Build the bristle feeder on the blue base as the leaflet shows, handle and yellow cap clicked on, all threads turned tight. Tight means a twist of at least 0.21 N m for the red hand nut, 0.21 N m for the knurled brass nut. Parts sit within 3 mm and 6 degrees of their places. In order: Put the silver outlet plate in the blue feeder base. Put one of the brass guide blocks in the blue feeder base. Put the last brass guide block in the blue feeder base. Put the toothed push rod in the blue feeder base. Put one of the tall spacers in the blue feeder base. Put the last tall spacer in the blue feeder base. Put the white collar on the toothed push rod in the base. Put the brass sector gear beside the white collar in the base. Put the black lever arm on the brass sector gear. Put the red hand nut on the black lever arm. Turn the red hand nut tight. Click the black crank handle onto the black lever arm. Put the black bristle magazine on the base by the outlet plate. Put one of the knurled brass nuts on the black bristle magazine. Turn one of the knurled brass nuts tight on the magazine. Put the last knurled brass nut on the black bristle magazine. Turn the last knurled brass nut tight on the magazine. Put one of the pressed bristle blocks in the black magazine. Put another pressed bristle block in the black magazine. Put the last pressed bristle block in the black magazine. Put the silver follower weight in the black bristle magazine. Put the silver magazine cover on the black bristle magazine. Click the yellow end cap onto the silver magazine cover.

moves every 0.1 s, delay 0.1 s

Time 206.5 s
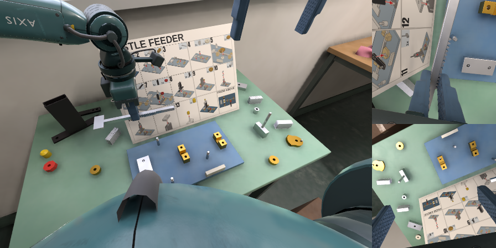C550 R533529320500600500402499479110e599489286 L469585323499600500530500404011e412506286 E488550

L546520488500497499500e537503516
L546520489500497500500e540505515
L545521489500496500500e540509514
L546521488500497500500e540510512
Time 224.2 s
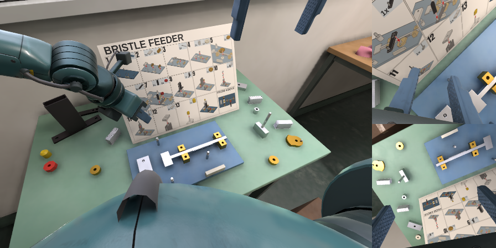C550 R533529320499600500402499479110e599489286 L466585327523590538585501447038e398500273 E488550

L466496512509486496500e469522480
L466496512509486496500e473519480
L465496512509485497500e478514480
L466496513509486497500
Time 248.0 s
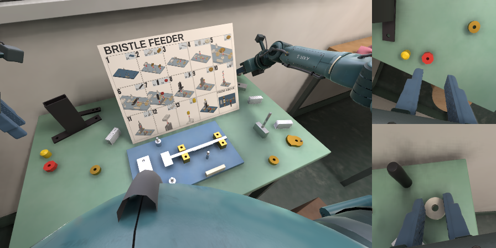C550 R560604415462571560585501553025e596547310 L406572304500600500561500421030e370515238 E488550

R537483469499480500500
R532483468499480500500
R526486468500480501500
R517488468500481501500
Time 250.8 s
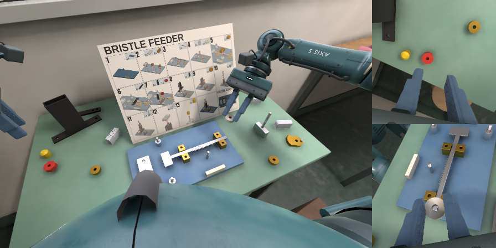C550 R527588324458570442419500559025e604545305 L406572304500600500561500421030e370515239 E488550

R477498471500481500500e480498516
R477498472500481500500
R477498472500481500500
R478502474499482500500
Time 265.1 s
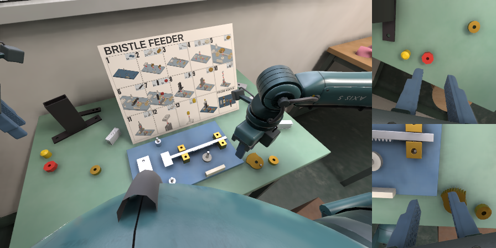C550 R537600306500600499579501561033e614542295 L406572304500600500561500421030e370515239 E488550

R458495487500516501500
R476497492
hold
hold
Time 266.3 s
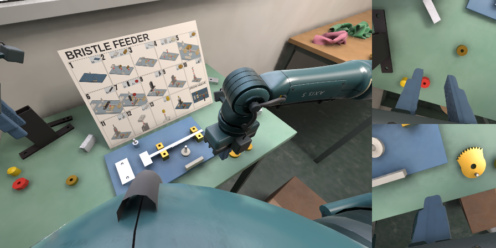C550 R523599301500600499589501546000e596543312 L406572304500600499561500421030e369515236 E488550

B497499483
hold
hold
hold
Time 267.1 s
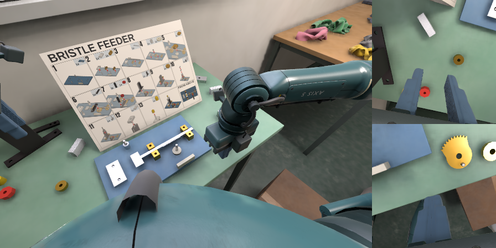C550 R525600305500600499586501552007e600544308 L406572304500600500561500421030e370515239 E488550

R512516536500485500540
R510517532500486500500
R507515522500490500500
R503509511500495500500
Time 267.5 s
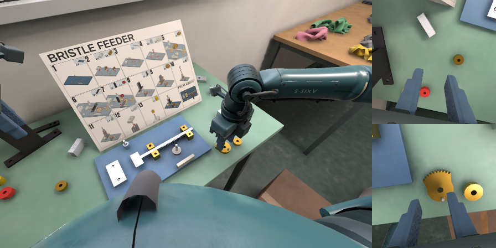C550 R528607317500600498575501566043e603546306 L406572304500600500561500421030e370515238 E488550

R502503504
hold
R500499500501500500500
hold
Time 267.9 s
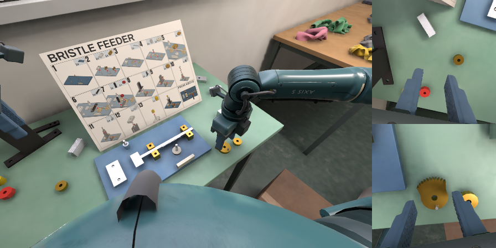C550 R529608318500600498574501567047e603546306 L406572304500600500561500421030e370515239 E488550

hold
R499509500
R499516500500499500500
R500517500
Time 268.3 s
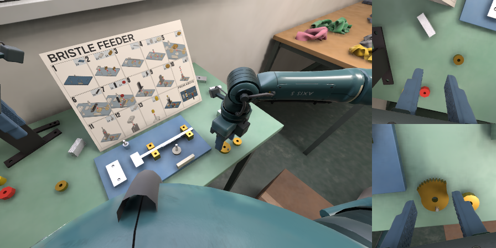C550 R528611318500600499573501568047e603547306 L406572304500600500561500421030e370515239 E488550

R500512500
R500508499
R500505500
R500503500
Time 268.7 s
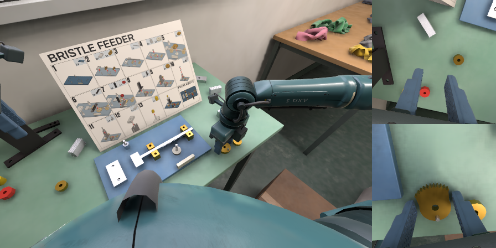C550 R529614318500600499573501568047e602549306 L406572304500600500561500421030e370515239 E488550

hold
hold
R500500500500500500460
R500500500500500500460
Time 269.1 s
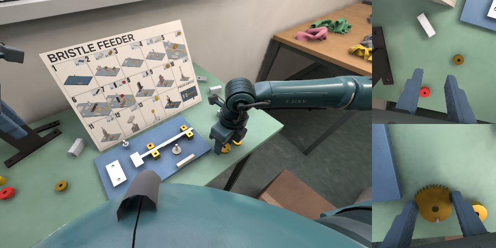C550 R529615318500600499573501568047e602549306 L406572304500600500561500421030e370515239 E488550

R500500500500500500460
R500500500500500501490
R500499500500500500490
R500493500500500500490
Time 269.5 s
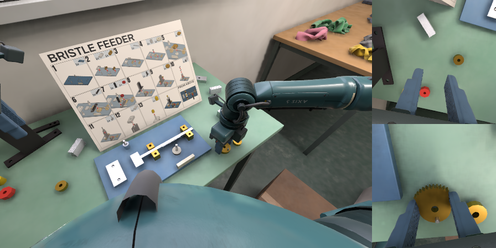C550 R529615318499600499573501568039e603549305 L406572304500600500561500421030e370515239 E488550

R499485500
R499481500
R500482500
R501489500
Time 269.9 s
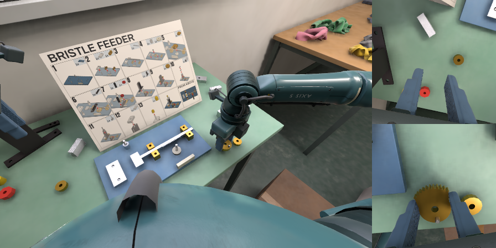C550 R528608318499600499573501568039e603547306 L406572304500600500561500421030e370515239 E488550

R500496500
hold
hold
R492497498500501500500
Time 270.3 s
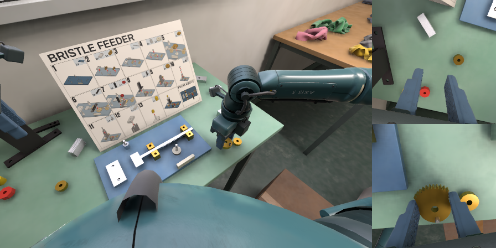C550 R528607318499600499573501568039e603546306 L406572304500600500561500421030e370515238 E488550

R482495495500502500500e485497512
R470491491500503500500e473497519
R461489488500504500500e465498523
R456488486500505500500e458499524
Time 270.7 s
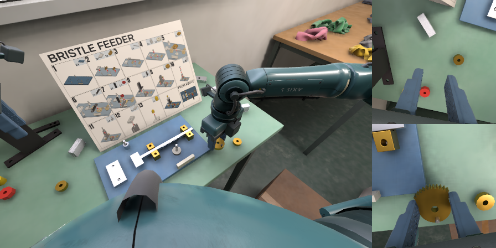C550 R520605315500600499575501566039e597546310 L406572304500600500561500421030e370515239 E488550

R456488486500505500500
R457488486500505500500
R461490487500505500500
R471495490
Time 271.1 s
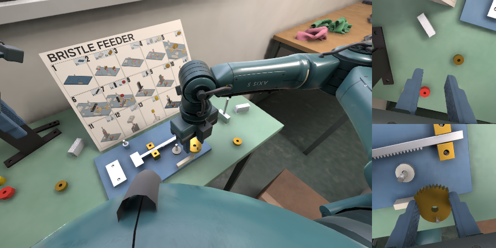C550 R502600310501600499580500560039e579545319 L406572304500600500561500421030e370515239 E488550

R482500494500502501500
R492502497
hold
hold
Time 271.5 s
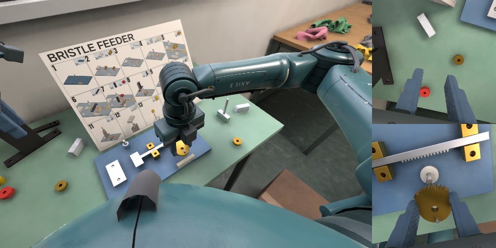C550 R495600307500600499582501558039e570546321 L406572304500600500561500421030e370515239 E488550

hold
R497500504
R495500508
R493499510
R493499510
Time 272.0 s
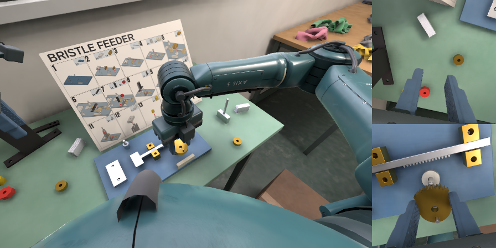C550 R493600310500600499582501558039e568546322 L406572304500600500561500421030e370515238 E488550

R493500510
R494500508
R496501505
R498501503
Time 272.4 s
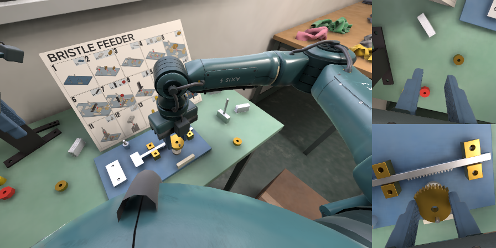C550 R491600313500600499582501558039e567546322 L406572304500600500561500421030e370515238 E488550

R500502502
R500503501
R500506500500500499500
R500509499
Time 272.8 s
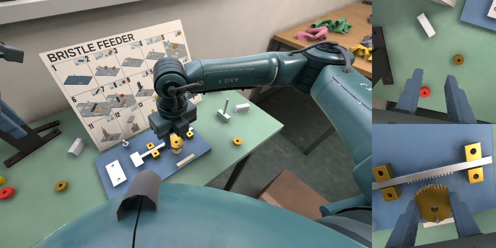C550 R491601313500600499582501558039e566546322 L406572304500600500561500421030e370515238 E488550

R500514499
R500518500
R500516500
R500511500
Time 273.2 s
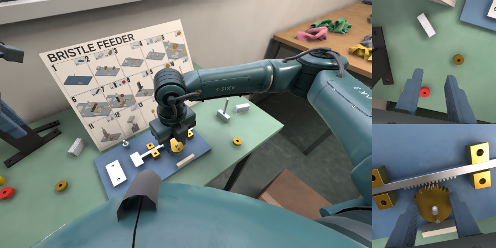C550 R491607313501600499581500558039e566549322 L406572304500600500561500421030e370515239 E488550

R500505500
hold
hold
R500501500500500500513 L491502501502500497510
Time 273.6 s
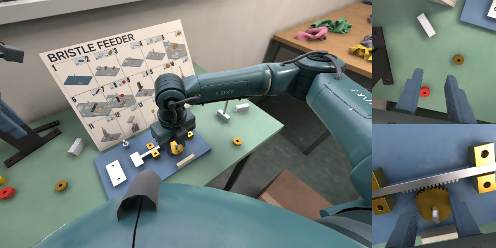C550 R491609313500600499581500558039e566550322 L406572304500600500561500421030e370515239 E488550

R500499500 L481504502504500494500
R500489500 L473506503506501492500
R503478501 L471506503507501491500
R512471504 L470506503508501491500
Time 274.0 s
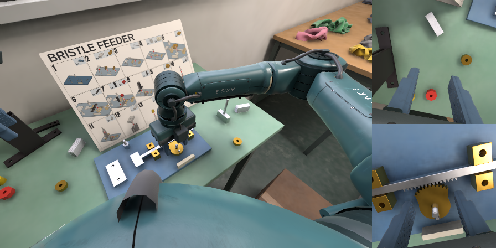C550 R491606313500600499581500558052e566550322 L398574304508599506560500420040e368520233 E488550

R524469508 L469506503508501490500
R536472512 L469506503508501490500
R544477515 L469506503507500491500
R548479516e548487483 L469506503507500491500
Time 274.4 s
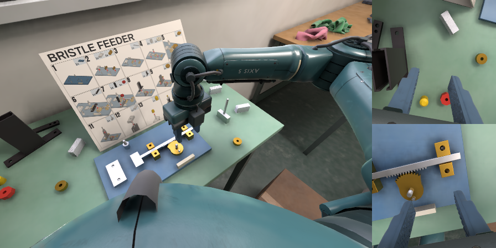C550 R502595317500600499581500558052e575543320 L386576306523596517559500419040e365528223 E488550

R548479516e546485481 L469505503507501491500
R548479516 L469506503508501490500e500507493
R548480515 L469506503507501490500
R548478516500500500500 L469504503507501490500
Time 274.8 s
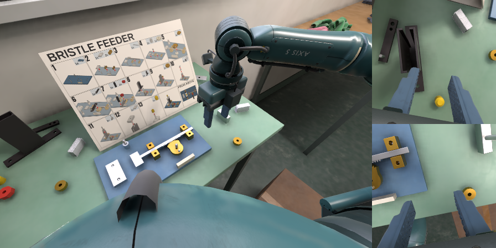C550 R522586324500600499581501558052e594538312 L373579307536589526558500419040e365533219 E488550

R548480516 L469507503507501491500
R547479516 L469508505508500490500
R546480515 L471509508507501490500
R539483513 L477513513506501491500
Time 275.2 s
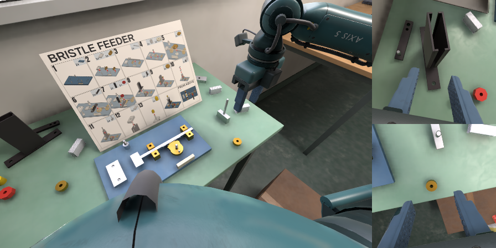C550 R542577331499600499581501558052e609536301 L360582308549580535557500418040e365533221 E488550

R530487511 L485517519506501492500
R516493506 L495521523504500494500
R506498502 L504521525503500496500
L511520525
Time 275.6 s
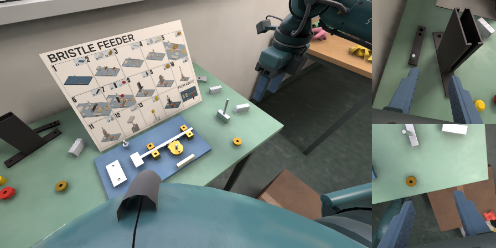C550 R552573334499600499581501558052e615535295 L355589316558572539556500417040e366534233 E488550

L514519524
L515518523
L515518523
L515519524
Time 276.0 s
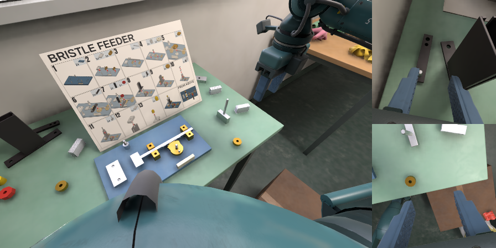C550 R552573335499600499581501558052e614535295 L360597326558571540556501417040e368537243 E488550

L516519523
L513518520
L510517515
L506511509
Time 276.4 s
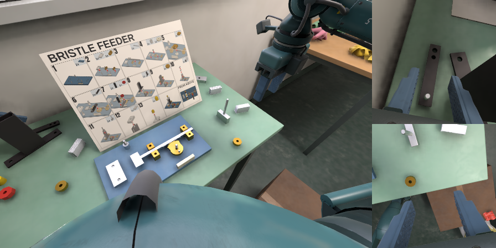C550 R552573335500600499581501558052e614535295 L366604335558571540556501417040e371540252 E488550

hold
L500500500
hold
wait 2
L495494493501498499488
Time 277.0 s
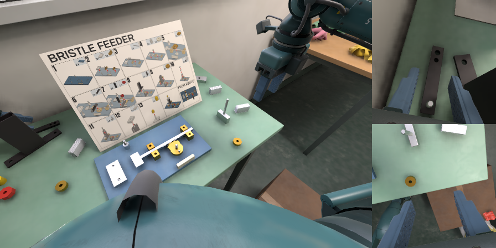C550 R552573335500600499581501558052e614535295 L367606337558571540556501417040e372542254 E488550

L489487484501497498500
L481479473502495497500
L478474467503493496500
L476471465504491496500
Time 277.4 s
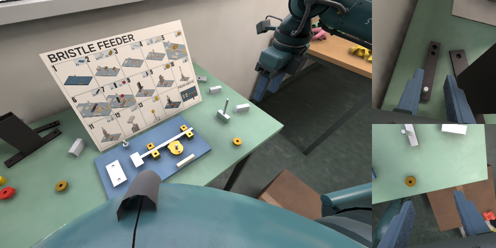C550 R552573335499600499581501558052e614535295 L363602331558569543559501420028e369540246 E488550

L478472469505490495500
L486477482506488494500
L495484497507486493500
L505492512507485493500
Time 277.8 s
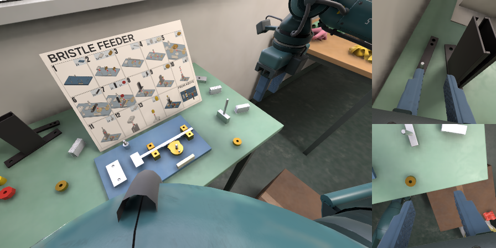C550 R552573335499600499581501558052e614535295 L355591319555561557571502430028e365538227 E488550

L511499522508485493500
L516503529509485494500
L516507530508486494500
L512514522506489496500
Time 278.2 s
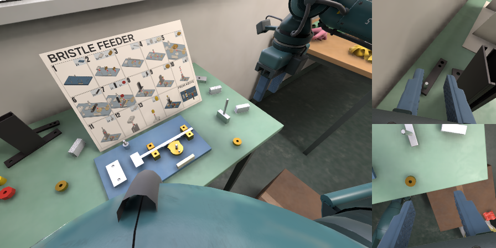C550 R552573335500600499581501558052e614535295 L359589327546549574585501447028e365539222 E488550

L507519514504493498500
L503515506
hold
hold
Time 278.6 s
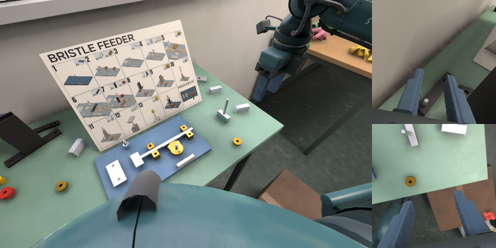C550 R552573335500600499581501558052e614535295 L362595333539542582590501456028e365541224 E488550

hold
L500508499
L501517499
L501524500
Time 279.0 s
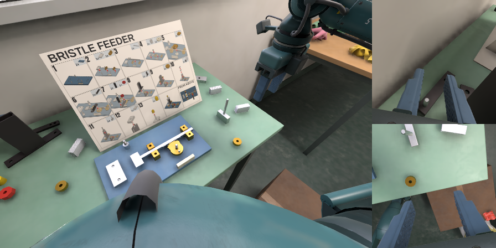C550 R552573335499600499581501558052e614535295 L362596333539542582590501456028e365541225 E488550

L500524500e501506510
L500523500e501506512
L499520500500499500500
L500515500
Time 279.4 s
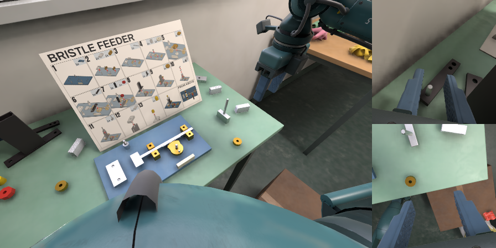C550 R552573335500600499581501558052e614535295 L362606333539542582590501456028e365544229 E488550

L500509500
hold
L500501500
hold
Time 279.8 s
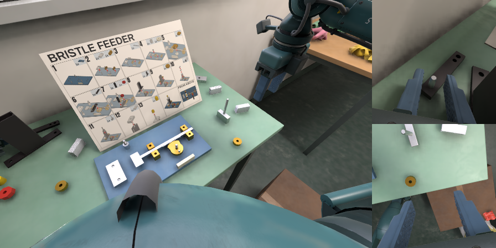C550 R552573335500600499581501558052e614535295 L362610333539542582590501457028e366546231 E488550

L500500500500500500472
hold
hold
hold
hold
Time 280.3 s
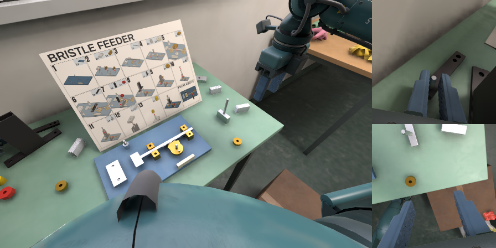C550 R552573335500600499581501558052e614535295 L362610333539542582590501457009e366546231 E488550

hold
L500497500
L500493500
L500486500
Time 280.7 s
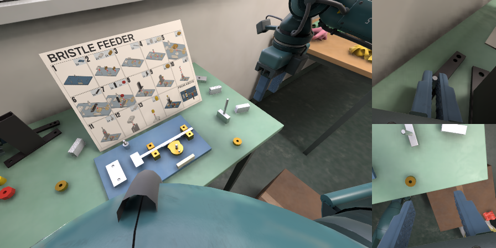C550 R552573335500600499581501558052e614535295 L362610333539542582590501457007e366546230 E488550

L500479500
L499474500
L500473500
L500473500
